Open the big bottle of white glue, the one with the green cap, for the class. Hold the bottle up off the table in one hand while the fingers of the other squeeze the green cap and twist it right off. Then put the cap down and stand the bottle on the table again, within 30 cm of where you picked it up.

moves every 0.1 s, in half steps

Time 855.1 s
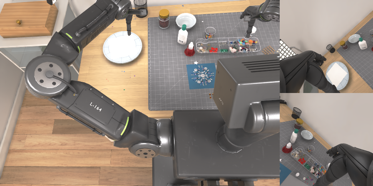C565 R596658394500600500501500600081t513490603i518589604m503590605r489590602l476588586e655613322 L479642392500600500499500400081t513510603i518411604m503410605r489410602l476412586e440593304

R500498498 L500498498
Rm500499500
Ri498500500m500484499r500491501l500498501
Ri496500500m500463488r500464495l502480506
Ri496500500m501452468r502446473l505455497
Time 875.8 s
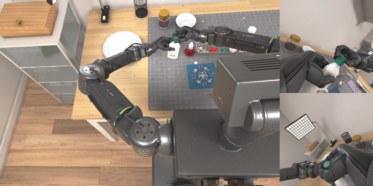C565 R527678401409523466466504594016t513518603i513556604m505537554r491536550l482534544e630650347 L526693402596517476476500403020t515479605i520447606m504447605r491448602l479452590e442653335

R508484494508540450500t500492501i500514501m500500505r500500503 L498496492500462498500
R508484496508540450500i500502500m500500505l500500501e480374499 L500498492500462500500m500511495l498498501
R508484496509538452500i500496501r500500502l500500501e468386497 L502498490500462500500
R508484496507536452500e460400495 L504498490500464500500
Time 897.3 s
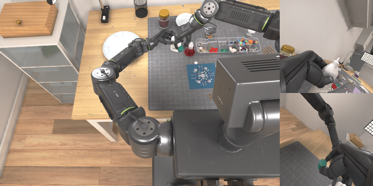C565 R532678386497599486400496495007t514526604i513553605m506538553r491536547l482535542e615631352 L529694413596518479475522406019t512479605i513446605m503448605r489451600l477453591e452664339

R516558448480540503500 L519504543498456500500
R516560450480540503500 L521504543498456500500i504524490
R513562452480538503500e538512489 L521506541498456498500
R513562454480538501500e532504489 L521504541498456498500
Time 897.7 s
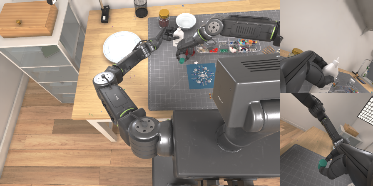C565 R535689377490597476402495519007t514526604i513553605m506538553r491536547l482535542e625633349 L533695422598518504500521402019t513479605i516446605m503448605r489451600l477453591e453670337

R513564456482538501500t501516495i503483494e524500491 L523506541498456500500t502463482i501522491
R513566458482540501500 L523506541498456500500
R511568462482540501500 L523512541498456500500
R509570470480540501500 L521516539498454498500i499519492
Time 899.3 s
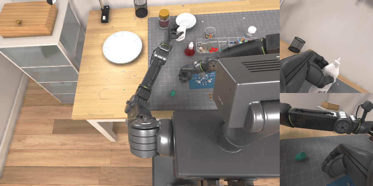C565 R537723368471588462426505567000t512536601i515542601m506538553r491536547l482535542e622637351 L538702435586517548545518413019t512479605i519446606m504447605r489449601l477453591e481702325

Rt500490503i498511504m500498510r500498508l501498508
hold
R498498498t500491503
Rm500500502r500500502l500500502 Lt504463482i498519492r501506497
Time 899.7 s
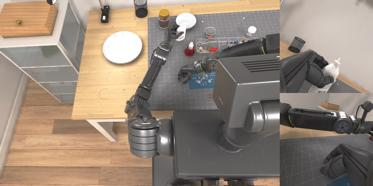C565 R537723368471588462426505567005t513527604i513552605m506536562r492534555l482533550e622637351 L538702435586517548545518413019t512479605i519446606m504447605r489449601l477453591e481702325

Rm500501501r500500501
Rt500496500i500504500
R500498496t500491500i500509500 Li500521491
Rt500491500i500509500
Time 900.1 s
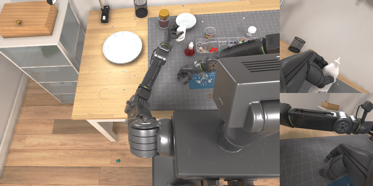C565 R537723368471588462426505567014t512521604i513558605m506537563r492534556l482533550e622637351 L538703435586517548545518413019t513479605i519446606m504448605r489450600l477453591e481702325

Rt500493500
Lt504462482i497518493r500505498
R500498498
L500500498
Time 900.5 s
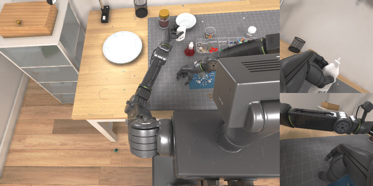C565 R537723368471588462426505567021t512516604i513562605m506537563r492534556l482533550e622637351 L538703435586517548545518413019t513479604i518446606m503447605r489449600l477453591e481702325

R500496498 L500502498i499520492
R500488496 L500506498
R500474496 L500516496496500502500
R504454496 L500524496492498504500i497518492r501505498
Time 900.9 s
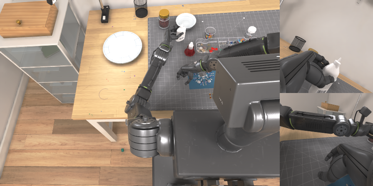C565 R537720368471588462426505567021t512516604i513562605m506537563r492534556l482533550e622635350 L538705435586518548545518412019t513479605i521447606m504447605r489449600l477453591e481702325

R512432492 L500528498490498504500
R522416489 L500526498
R541408481 L500522498496500502500
R553408476e573454456 L500516496
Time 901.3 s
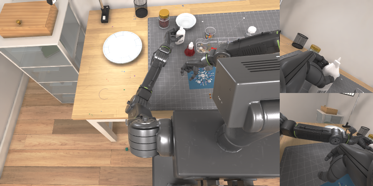C565 R542706366471588462426505567021t512516604i513562605m506537563r492534556l482533550e628626347 L538710435585522547545515412019t513479605i520446605m504447605r489449600l477453591e482702325

R561418472e578464450
R559430474 L500502498
R553442476
R543454481
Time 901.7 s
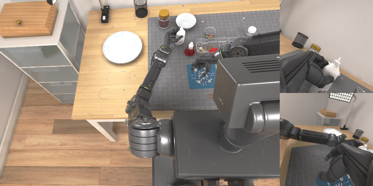C565 R552694362471588463426504567021t512516604i513562605m506537563r492534556l482533550e641620338 L538711435585522547545515412019t513479605i520446605m504447605r489449600l477453591e482702325

R526472487 L498498498i497519492
hold
hold
Lt504463482i499521492
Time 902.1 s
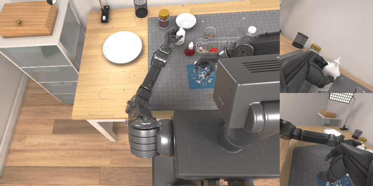C565 R554692361471588462426505567021t512516604i513562605m506537563r492534556l482533550e645620334 L538710435585522547545515412019t513478605i517446605m503447605r489449600l477453591e482702325

hold
Lt502474491i500514495m500506497r501503499
Lt500494499i501504499m500502500r500501500
Lt500501500i502499500m500499500r500499500l500499500
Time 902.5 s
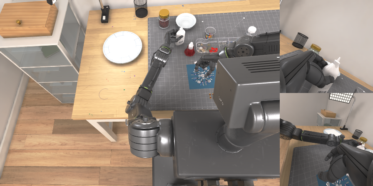C565 R554692361471588462426505567021t512516604i513562605m506537563r492534556l482533550e645620335 L538710435585522547545515412021t513480605i516446605m503447605r489449600l477453591e482702325

L498500498t500501500i501498500r500498500l500498500
Lt500501500i500498500m500498500r500498500l500497500
Lt500501500i500498500m500497500r500497500l500497500
Lt500506499i500494500m500493500r500492501l499490501
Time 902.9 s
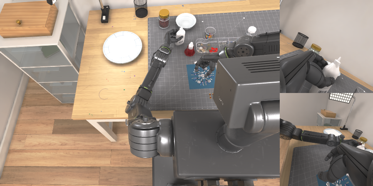C565 R554692361471588462426505567021t512516604i513562605m506537563r492534556l482533550e645620335 L538711435585522547545514412026t513482605i517443605m503444605r489446600l477450591e482702325

Lt499509499i500489500m500488500r500488502l499484501
Lt499509500i501488500m500488500r500487502l499485501
Lt500505500i501493500r500491501l500489500
Lt500502500r500495500l501493500
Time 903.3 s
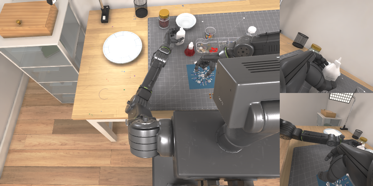C565 R554692361471588462426505567021t512516604i513562605m506537563r492534556l482533550e645620335 L538711435585522547545514412047t513491604i518431606m503432605r489432602l476433592e482702325

Ll501495500
hold
L498498496r500499500
hold
L494498494
L488498492
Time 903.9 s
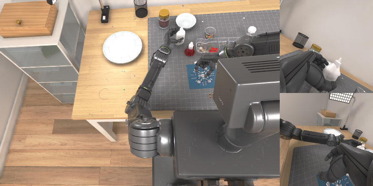C565 R554692361471588462426505567021t512516604i513562605m506537563r492534556l482533550e645620335 L537711435585522547545514412047t513491604i518431606m503431605r489431602l477429592e481702325

L475496483
L459490475
L443478466
L433468462
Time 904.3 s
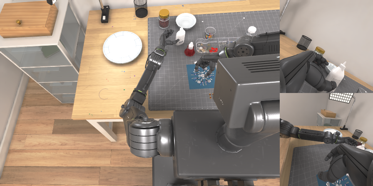C565 R554692361471588462426505567021t512516604i513562605m506537563r492534556l482533550e645620335 L529709430585522548545514412047t513491604i518431606m503431605r489431602l477429592e475703321

L435458462
L443452466
L455448473
L467456479
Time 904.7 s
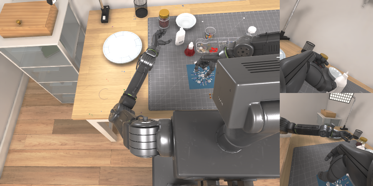C565 R554692361471588462426505567021t512516604i513562605m506537563r492534556l482533550e645620335 L520700425585522548545514412047t513491604i518431606m503431605r489431602l477429592e464702316

L482470485
hold
hold
L500498498
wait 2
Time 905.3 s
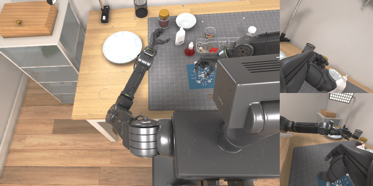C565 R554692361471588462426505567021t512516604i513562605m506537563r492534556l482533550e645620335 L518698424585522547545514412047t513491604i518431606m503431605r489431602l477429592e461701315

hold
L498500498
hold
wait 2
L481492469502506496500
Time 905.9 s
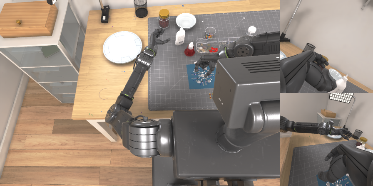C565 R554692361471588462426505567021t512516604i513562605m506537563r492534556l482533550e645620335 L518698424585522547545514412047t513491604i518431606m503431605r489431602l477429592e460701315

L464488439502512494500
L451486406502518492500
L453486387500524492500
L460490375498528490500
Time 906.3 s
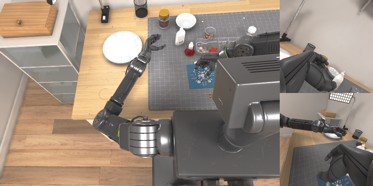C565 R554692361471588462426505567021t512516604i513562605m506537563r492534556l482533550e645620335 L511696410590518540538514408047t513491604i518431606m503431605r489430602l477429592e446696306

L466494369496530490500
L470500367494530490500
L474502365492530490500
L476506365492530490500e432396446
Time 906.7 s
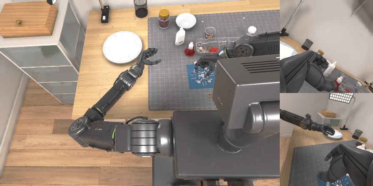C565 R554692361471588462426505567021t512516604i513562605m506537563r492534556l482533550e645620335 L505696388596514524523509403047t513491604i518431606m503431605r489430602l477429592e429681293

L478508365492530488500
L482510365492530490500
L482510365492530490500
L482510365492528490500
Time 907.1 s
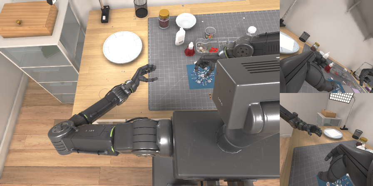C565 R554692361471588462426505567021t512516604i513562605m506537563r492534556l482533550e645620335 L501697364599509507507504400047t513491604i518431606m503431605r489430602l477429592e420663285

L484510365492528490500
L484510365490528490500
L484510365488528492500
L482510365486526492500
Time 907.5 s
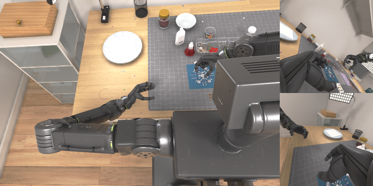C565 R554692361471588462426505567021t512516604i513562605m506537563r492534556l482533550e645620335 L498699341600503492492498400047t513491604i518431606m503431605r489430602l477429592e417647284

L482510365484524494500
L482510365482522493500
L480516365478522497500
L476526371472520501500
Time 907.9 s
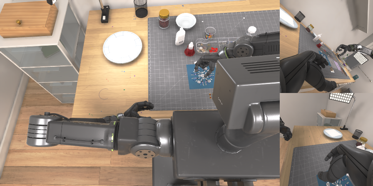C565 R554692361471588462426505567021t512516604i513562605m506537563r492534556l482533550e645620335 L495702317598498480480487403047t513491604i518431606m503431605r489430602l477429592e417637286

L470542377468516509500
L465562395465512517500
L463582413465506523500
L460598435465502529500
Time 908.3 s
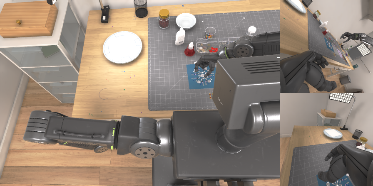C565 R554692361471588462426505567021t512516604i513562605m506537563r492534556l482533550e645620335 L489711298596501473475466409047t513491604i518431606m503431605r489430602l477429592e418636286

L457610451467498533500
L457614469471496535500
L457618481473492535500
L456618489475488537500
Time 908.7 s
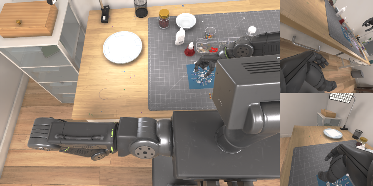C565 R554692361471588462426505567021t512516604i513562605m506537563r492534556l482533550e645620335 L481732292596514475486446417047t513491604i518431606m503431605r489430602l477429592e417644282

L456618495475486537500
L456616501477484537500
L456614503477482537500
L458610505479480537500
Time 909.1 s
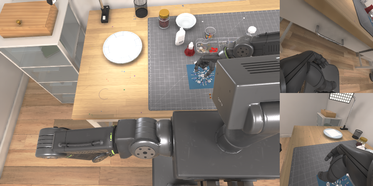C565 R554692361471588462426505567021t512516604i513562605m506537563r492534556l482533550e645620335 L473753292593531480506433426047t513491604i518431606m503431605r489430602l477429592e418654277

L458606505479480537500
L458602503479478537500
L458600501479478539500
L458594499481480539500
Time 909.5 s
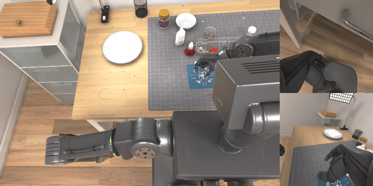C565 R554692361472588462426505567021t512516604i513562605m506537563r492534556l482533550e645620335 L465772293587548486530428437047t513491604i518431606m503431605r489430602l477429592e420664274

L456590499481480539500
L456586497481482539500
L456582497481482539500
L456578495483482539500
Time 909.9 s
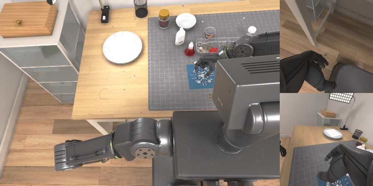C565 R554692361472588462426505567021t512516604i513562605m506537563r492534556l482533550e645620335 L457789293575565489553431450047t513491604i518431606m503431605r489430602l477429592e424673270

L456574495483482539500
L454568495483482541500
L456564495483480541500
L456558495483480541500
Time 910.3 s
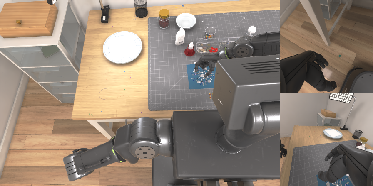C565 R554692361472588462426505567021t512516604i513562605m506537563r492534556l482533550e645620335 L449802292559580489573441464047t513491604i518431606m503431605r489430602l477429592e431683263

L460554495483478539500e546558487
L464550495483478537500
L468546495483478537500
L468538493483480533500
